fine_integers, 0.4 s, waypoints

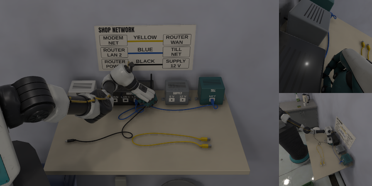R 328 -718 24, 9 -9 -99, -67 -74 1, 0, tips 13 39 106, 19 55 109, 7 45 63, -10 43 55, -22 42 51. Base. Camera -741 -100 994, 71 -38 -59, -49 -87 -2
32790,-71802,2357,28826,-11050,1772,0,1348,3930,10564,1863,5464,10853,660,4468,6296,-993,4294,5549,-2202,4180,5050,0,0,0

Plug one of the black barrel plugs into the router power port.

33040,-71811,2488,28882,-10927,1912,0,1901,5240,9779,2182,3947,9907,659,4520,6244,-1023,4250,5596,-2151,4140,5103,10,-6,2
